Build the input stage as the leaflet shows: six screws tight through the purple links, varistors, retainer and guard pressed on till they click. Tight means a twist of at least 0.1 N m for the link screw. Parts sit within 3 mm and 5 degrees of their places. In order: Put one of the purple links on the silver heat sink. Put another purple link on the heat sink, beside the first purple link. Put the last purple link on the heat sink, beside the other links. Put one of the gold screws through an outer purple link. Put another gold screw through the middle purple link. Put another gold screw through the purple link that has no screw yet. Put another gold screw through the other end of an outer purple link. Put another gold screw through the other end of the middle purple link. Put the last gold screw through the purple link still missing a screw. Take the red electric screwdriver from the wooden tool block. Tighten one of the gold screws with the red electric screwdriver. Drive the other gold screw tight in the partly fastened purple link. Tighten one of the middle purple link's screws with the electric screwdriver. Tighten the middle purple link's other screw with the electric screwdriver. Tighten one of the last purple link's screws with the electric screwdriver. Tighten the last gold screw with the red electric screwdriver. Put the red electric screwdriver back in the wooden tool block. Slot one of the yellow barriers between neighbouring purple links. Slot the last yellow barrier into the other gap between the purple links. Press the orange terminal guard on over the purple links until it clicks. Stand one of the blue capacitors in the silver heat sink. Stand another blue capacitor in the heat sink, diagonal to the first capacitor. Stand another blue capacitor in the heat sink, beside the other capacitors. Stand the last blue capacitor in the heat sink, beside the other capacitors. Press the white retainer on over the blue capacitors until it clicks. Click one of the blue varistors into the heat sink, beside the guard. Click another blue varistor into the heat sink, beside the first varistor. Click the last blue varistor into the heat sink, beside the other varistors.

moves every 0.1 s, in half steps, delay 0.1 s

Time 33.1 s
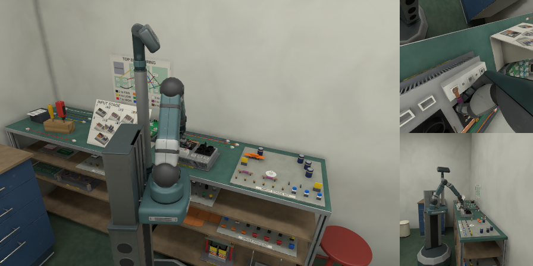C527 R489697588562573530421554530005t516531625i516559626m507545562e477581503

Rt499500499i499505500m500499505
Rt500501500m500498505
R498500502i499505501m500500507
Ri499506501
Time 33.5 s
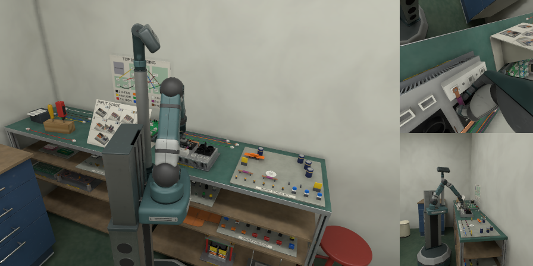C527 R490697588562573530421554530006t515530624i516560624m507543568e477581503

Ri499506502m500501504
Ri499507502
Ri499508502m499500502
R494492497500498500500
